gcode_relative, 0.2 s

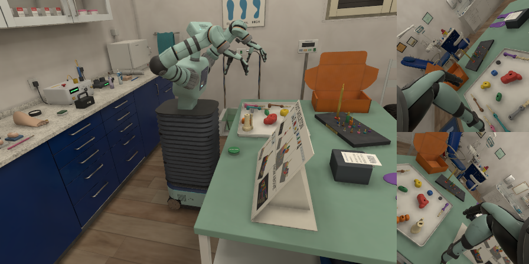R 390 -404 338, 0 0 -100, 100 0 0, 81, tips 13 -10 103, 18 89 104, 3 90 105. L 461 -77 333, 0 0 -100, -100 0 0, 81, tips 13 10 103, 18 -89 104, 3 -90 105. Base. Camera 556 -1563 600, -28 86 -44, 96 27 -8

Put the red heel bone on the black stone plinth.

T1 G91 G1 X1.0 Y2.0 Z0.4 A-0.1 B0.1 C0.0 S80.6
T2 G91 G1 X1.0 Y1.9 Z-0.3 A-0.1 B0.1 C0.0 S80.6
M100 (base) 0.1 0.3 0.0
